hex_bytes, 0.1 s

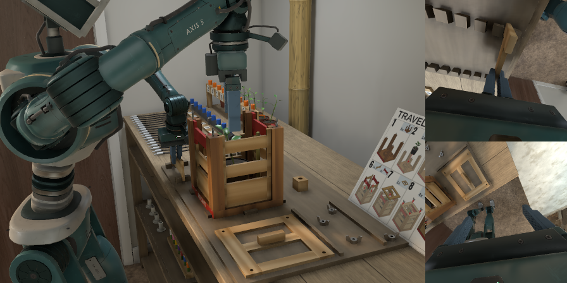R 25 242 833, -1 100 0, 3 0 -100, 110. L -147 575 1468, -9 96 25, -95 0 -33, 7. Base. Camera 638, -1 33 94, 100 4 0

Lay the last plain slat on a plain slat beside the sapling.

8008008008008008000007E27EC7357E5803793FF0800800800
